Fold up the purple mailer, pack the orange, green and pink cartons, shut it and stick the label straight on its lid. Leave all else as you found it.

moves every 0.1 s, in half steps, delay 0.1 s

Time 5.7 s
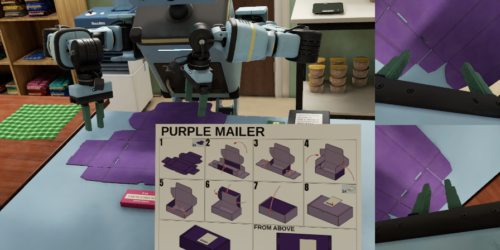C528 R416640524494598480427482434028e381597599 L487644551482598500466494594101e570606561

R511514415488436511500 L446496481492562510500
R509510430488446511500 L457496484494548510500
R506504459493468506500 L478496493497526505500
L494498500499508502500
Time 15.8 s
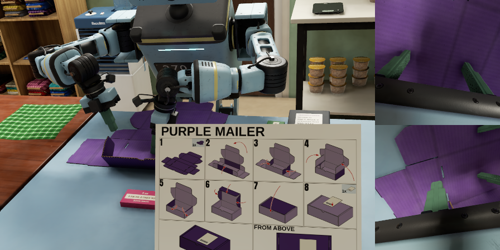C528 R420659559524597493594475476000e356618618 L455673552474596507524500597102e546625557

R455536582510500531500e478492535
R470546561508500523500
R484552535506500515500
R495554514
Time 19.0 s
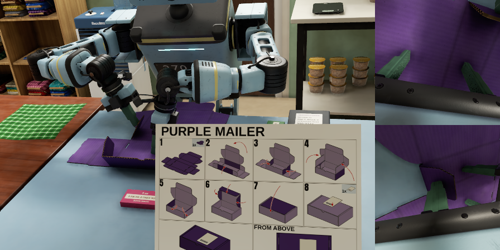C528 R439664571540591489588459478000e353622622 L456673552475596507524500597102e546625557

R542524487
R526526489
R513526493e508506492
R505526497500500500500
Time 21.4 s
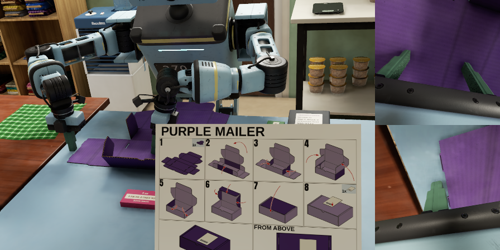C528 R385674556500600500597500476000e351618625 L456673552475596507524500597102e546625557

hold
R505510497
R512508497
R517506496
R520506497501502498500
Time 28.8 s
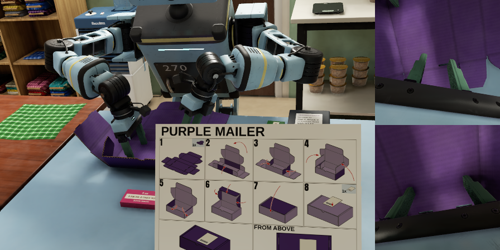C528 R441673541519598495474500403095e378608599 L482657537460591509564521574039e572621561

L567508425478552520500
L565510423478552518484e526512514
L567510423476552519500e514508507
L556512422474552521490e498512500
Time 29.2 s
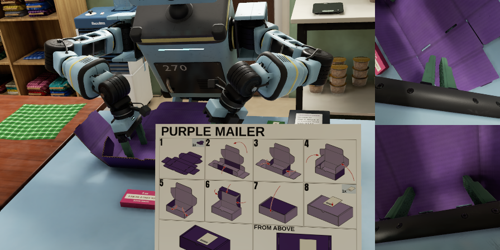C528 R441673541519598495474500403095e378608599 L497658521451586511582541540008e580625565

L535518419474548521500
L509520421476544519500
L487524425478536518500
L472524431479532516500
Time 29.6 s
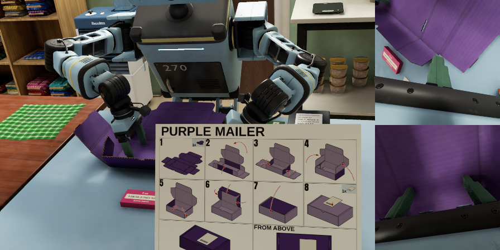C528 R441673541519598495474500403095e378608599 L504662504442580515581558502000e575628563

L454524448483524513500
L432526468488518509500
L430524485493510504500
L440516499496504501500
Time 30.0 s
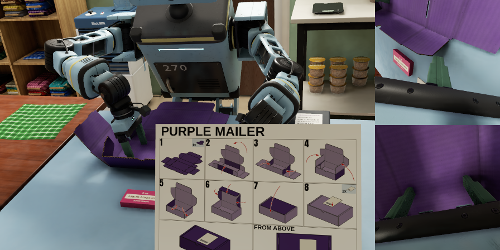C528 R441673541519598495474500403095e378608599 L493667495438576517574564482000e556628558

L462510504
hold
L496502499
hold
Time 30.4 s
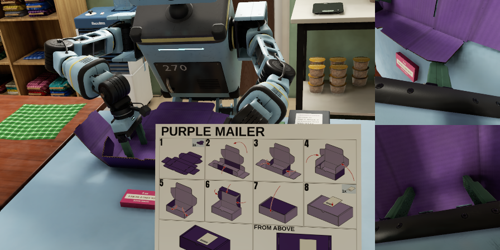C528 R441673541519598495474500403095e378608599 L487669495438577516574564481000e550629557

hold
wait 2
L499504496
hold
L499504496
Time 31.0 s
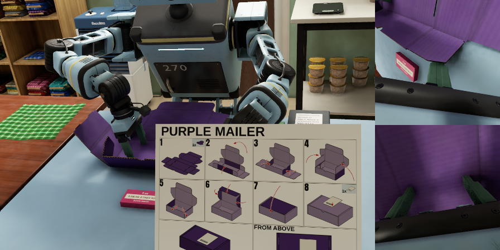C528 R441673541519598495474500403095e378608599 L486669495438577516574564481000e550629557

hold
hold
R500526502 L512510514500500498500
R500528502 L523514533499500494500e573516510
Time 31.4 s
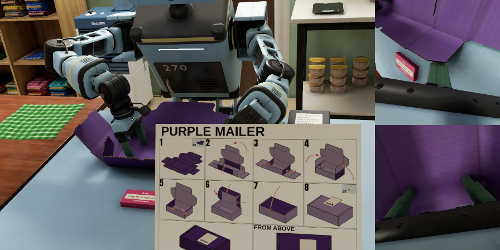C528 R441673541519598495474500403095e378608599 L486669495438577516574564481000e549629557

R500530502 L526498545498500490500
L521476550497500486500
L505468552495500481500
L487470553495500479500
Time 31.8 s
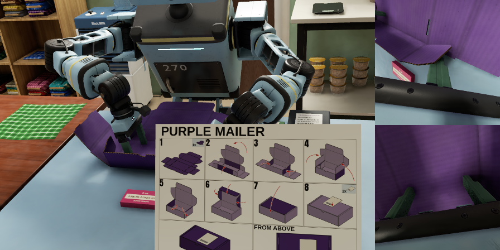C528 R441673541519598495474500403095e378608599 L492667506445582513580557479000e565631560

L467478548493500479500
L453488543489500482500
L442498533488500485500e475480490
L437508520488500486500
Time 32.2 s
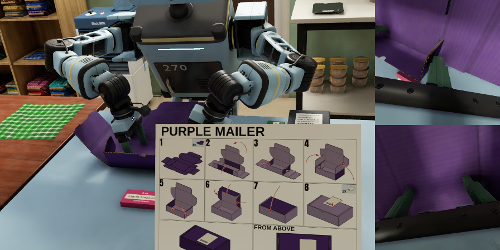C528 R441673541519598495474500403095e378608599 L484662517458590507587543476000e567627560

L435518504490500494500
L438524491492500500500
L449528480492500502500
L461528475492502502500
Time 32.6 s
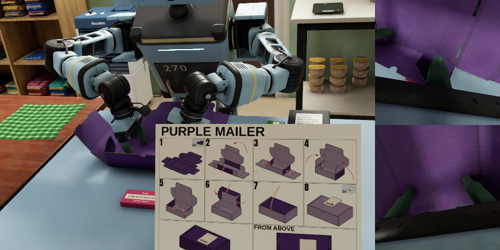C528 R441673541519598495474500403095e378608599 L470666517461592500589537473000e557626558

L479518481
L497504497500500502500
L520480530510500506500
L542464559518500508500e564492508
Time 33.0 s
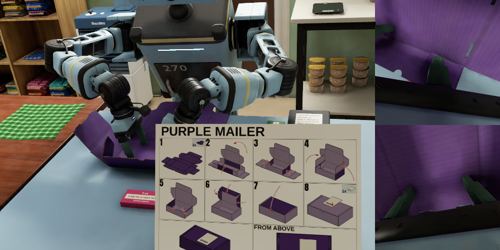C528 R441673541519598495474500403095e378608599 L467668516460592499588538472000e553627557

L563464569516500500500
L578474565512500489500
L587486558505500480500
L594494552502500475500
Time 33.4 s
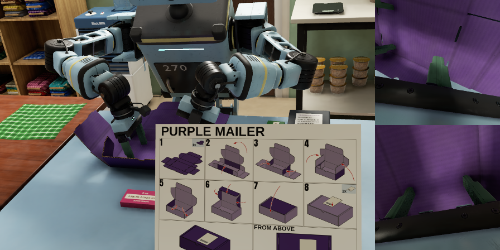C528 R441673541519598495474500403095e378608599 L482661531463592507589538476000e568625560

L599502547497500472500
L600510545494500469500e558478524
L595522548494500467500e552480524
L583534551494500467500
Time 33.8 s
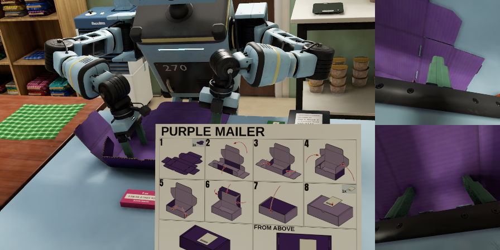C528 R441673541519598495474500403095e378608599 L503661542483598503595517475000e582621565

L560546540495500474500
L535552524497500482500
L514554513
L501548504
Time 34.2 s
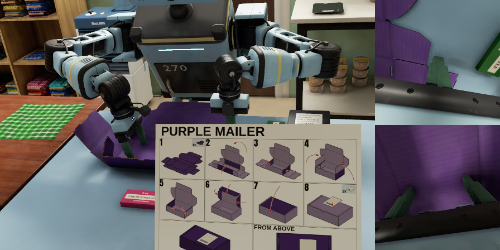C528 R441673541519598495474500403095e378608599 L514671550500600500597500475000e588622569

L500530498
hold
R500502498500500500500 L500506498500500500510
L500502498500500500505
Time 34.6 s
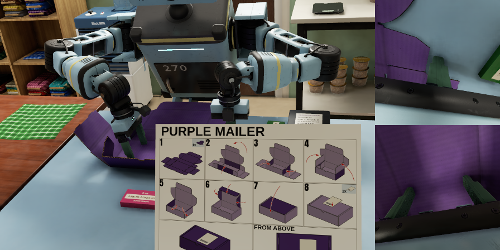C528 R441673541519598495474500403095e378608599 L514675550500600500597500475000e588624569

L500502498
hold
hold
R500516500 L496504501
R500528500 L493506504
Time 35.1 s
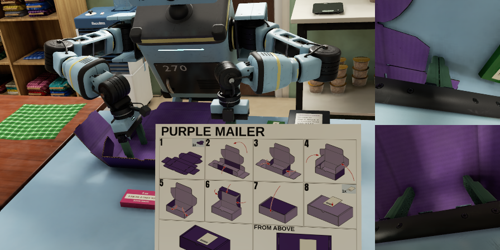C528 R441672541519598495474500403096e378608599 L514675550500600500597500475000e588624569

R498530500 L491510504
L491512504
hold
hold
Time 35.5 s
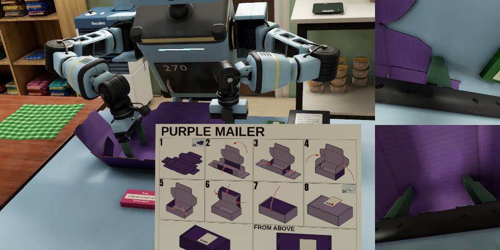C528 R441673541519598494474500403096e378608599 L513675551500600499597500475000e587624568

L487512505
L481510507
L477508508
L479506505501500504500
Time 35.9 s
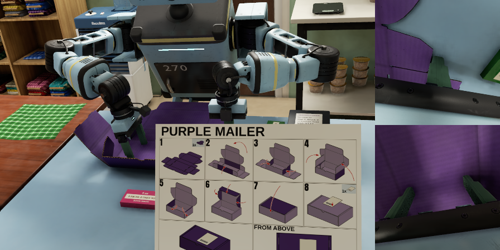C528 R441673541519598495474500403096e378608599 L512675551501600499597499475000e586625568

L481504505503500514500
R500530500 L481502505508502525500
L482498503512502538500
L482494503513502550500
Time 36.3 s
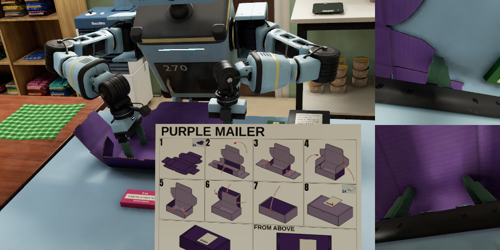C528 R441673541518598495475500403096e378608599 L511675552494600502597506475000e588626569

L484490502514500554500
L482486503513500552500
L480484501512500547500
L476484502510502539500
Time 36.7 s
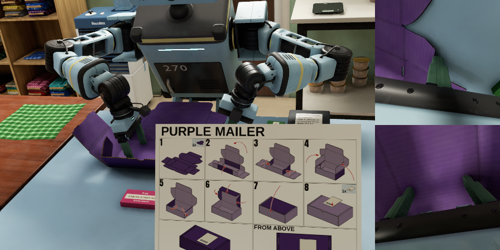C528 R441673541518598495475500403096e378608599 L509672552460591511588541477000e601629579

L470482504507502527500e508500508
L462482506504500516500
L453480508500500502500
L443482511499500494500
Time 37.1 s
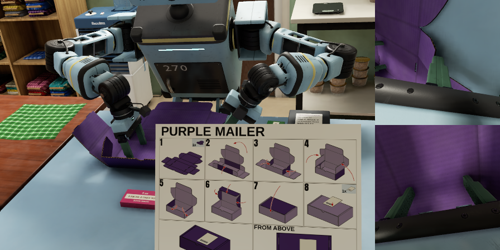C528 R440673541518598495475500403096e378608599 L507667553444581515579558480000e604629583

L437490512497500486500
L451486509494498483500
L455490509496500483500
L455500509496500484500
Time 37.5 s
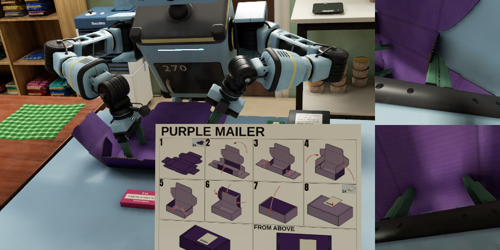C528 R440673541518598495475500403095e378608599 L495664556451586512584550478000e594628573

L455508509497500488500
L457514509498500492500
L451518510
L445520512e453504479
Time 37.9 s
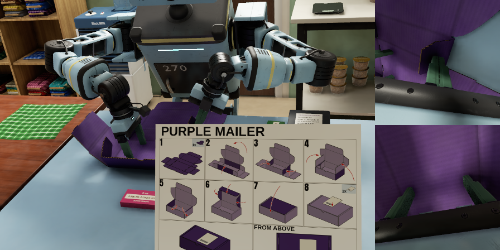C528 R440673541518598495475500403095e378608599 L486665558460591510588542477000e583627566

L457524509
L474526503
L485528500
L492526500
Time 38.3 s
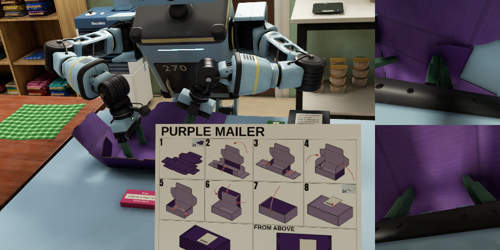C528 R440673541518598495475500403095e378608599 L477668561460591510588541477000e575629563

L498518499500500498500
L503506497501498498517
L523474494512492497500
L543438489519482495540
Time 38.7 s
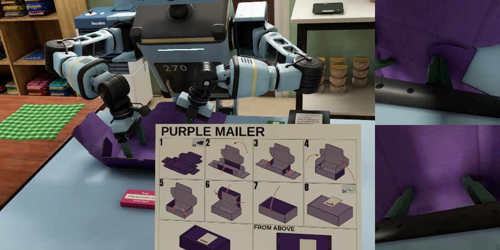C528 R440673541518598495475500403095e378608599 L476671561460591510588541477000e574630563

L544426487520462491529
L536436489519444485540e519452503
L529444491518434481500e511448501
L527450491516430481528
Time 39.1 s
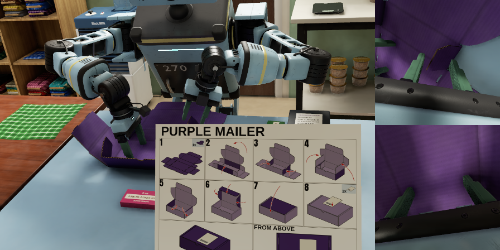C528 R440673541518598495475500403095e378608599 L485658559464592512593536508056e579622564

L520464491514428482500
L516482490513428480513
L510496489512430481500
L508506490510430481511e482472494
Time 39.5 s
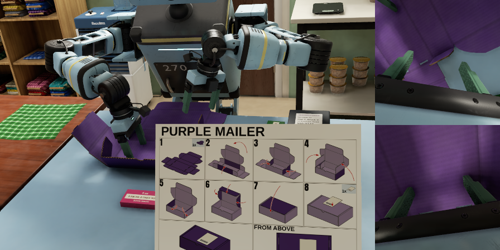C528 R440673541518598495475500403095e378608599 L489650558471596506582521553090e579614564

L508508490509430479500
L508506492510434481504
L505504495509448485500
L503504495506466490500
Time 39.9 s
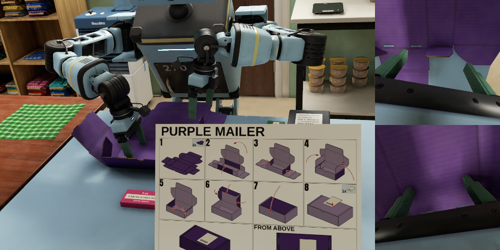C528 R440673541518598495475500403095e378608599 L491650556484599502546506589110e575609562

L503504495503484495500
hold
hold
hold
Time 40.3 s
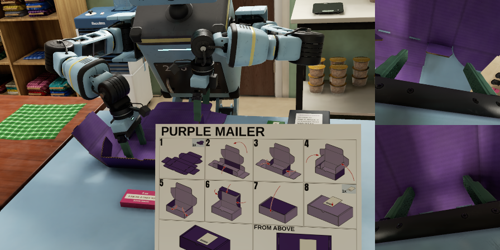C528 R440673541518598495475500403095e378608599 L492650556490599502525500597110e573609562

L493526498500498500500
L487550497
L488560493
L493554487e500520498
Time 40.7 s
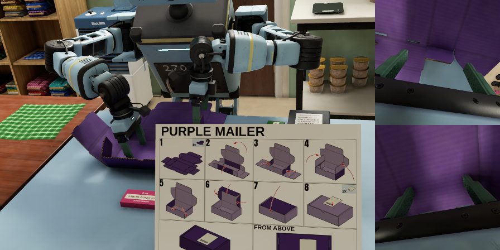C528 R440673541518598495475500403095e378608599 L490657556490599502524500597110e572611561

L497536480
L495510472
L492488467496498501500
L491474465492498502500
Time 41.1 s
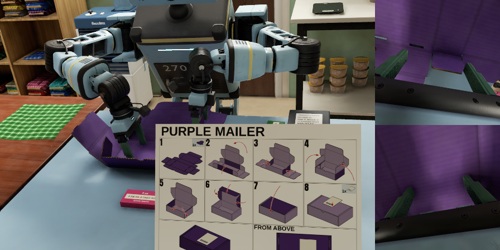C528 R440673541518598495475500403095e378608599 L489662552490599502524500597110e571614561

L492470459488500503500
L490470453486500503500
L488474452484500504500
L487480450483500504500
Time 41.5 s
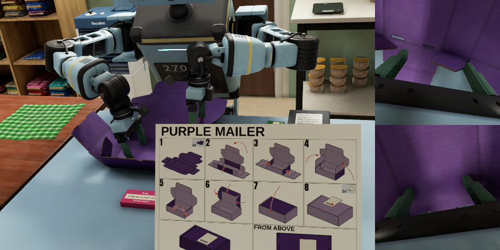C528 R441673541518598494473499404095e378608599 L487655545488599495524508597110e569611560

L489488449483500504500
L490496451484498504500
L490506451488498503500e496496499
L488516453490500502500
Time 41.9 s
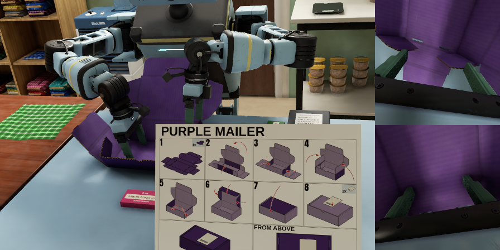C528 R441673541519598494473499404095e378608599 L485651536486598486524517596110e567609560

L491524455490500502500
L492530459490500502500
L494534467
L495536474498500499500
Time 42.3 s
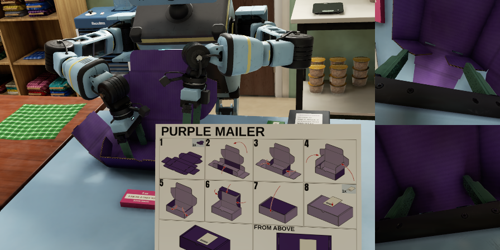C528 R441673541519598494473499404095e378608599 L483652528484597482523522595109e565609559

L497538486505500497500
L500536498512500497493
L501534506508500498500
L502528508500500500492
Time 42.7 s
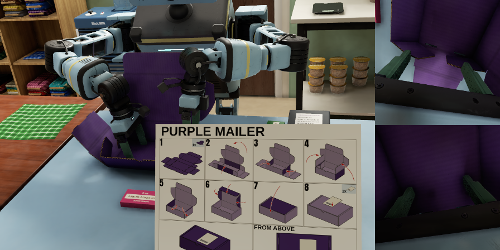C528 R441673541519598494473499404095e378608599 L482655526486598488524515596100e562611558

L503526512500500498500
L505526511503500497493
L503528512508502498500
L503528512510502498493
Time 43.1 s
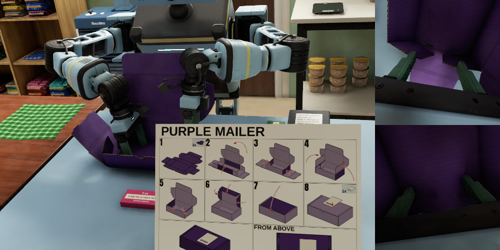C528 R441673541519598494473499404095e378608599 L483655528487599491523512597080e562611558

L503530512511500495500
L503528512516500496494
L503532512523500494500
L502530510523500494493
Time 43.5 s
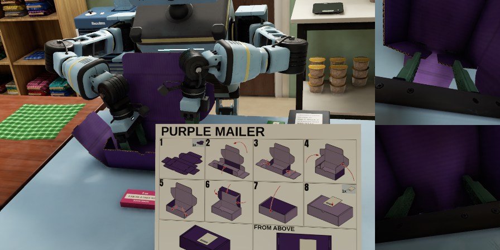C528 R441673541519598494473499404095e378608599 L484656530489599499524503597063e561612558

L499532504
L496528501500500500495e504504501
L496528501496500499500
L498524500496500499500
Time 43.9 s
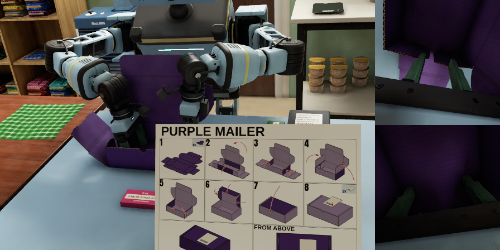C528 R441673541519598494473499404095e378608599 L484658530491599507524495597046e558613558

L498526500498500500500
hold
hold
hold
R504486501502500500479
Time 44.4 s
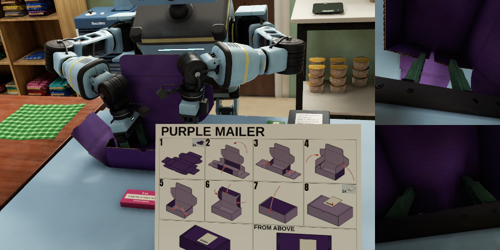C528 R441673541519598494473499404095e378608599 L483658530490599506524497597046e559612558

R504440501500498500460e501468504
R499402496494478500460e497448511
R491396498490458501460
R482404501487444499460
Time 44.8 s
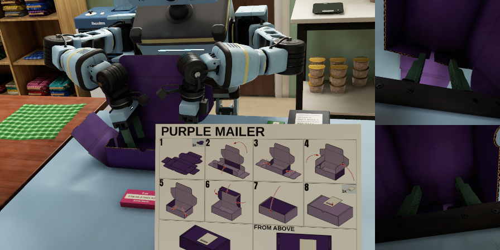C528 R441661541519598495480498402059e378602600 L483658530490599506524497597046e559612558

R472420503485436498467
R453446510480432493500e450496540
R434468515474430488492e431514553
R426478519472430487500e427528560
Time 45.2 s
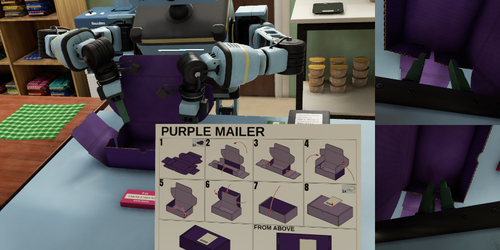C528 R435643542524597492526485404012e371598605 L483658530490599506524497597046e559612558

R424482519472430487495e435530560
R425486521472434487500e441534560
R421494522471440485500e446536563
R417508523473454482500e449542567
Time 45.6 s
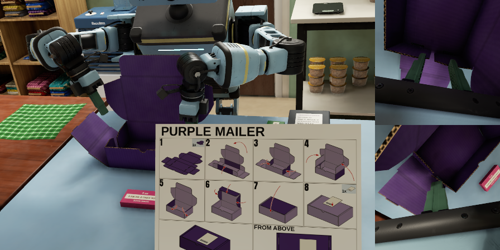C528 R418639547539591487566462435000e357605618 L483658530490599506524497597046e559612558

R411518523472464478500e451546574
R409528525474468478500e459546573
R415526524474472478500e468536568
R452542514481480482500
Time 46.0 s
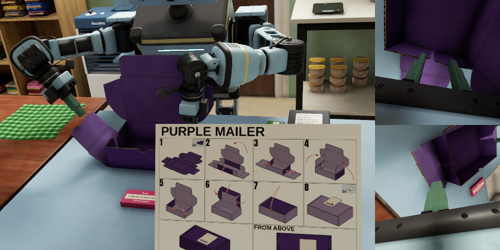C528 R399641553557580483573441467000e346614634 L483658530490599506524497597046e559612558

R492560500489490488500
R518566491496496491500
R531558490498498492513
R540522488498500492500
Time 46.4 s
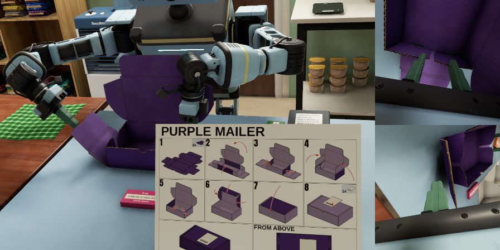C528 R394652554567572481569430480000e344621640 L483658530490599506524497597046e559612558

R547486484498500492524
R551470481498500492500e508492482
R553474480498500490524e509494479
R555486482497500488500e508502483
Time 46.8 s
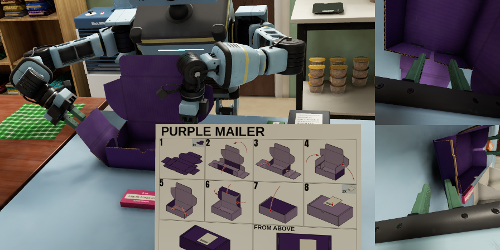C528 R404652551571567480565426482028e345623636 L483658530490599506524497597046e559612558

R557496481497500486524
R557502481497500488500
R555504482498500490511
R551508483
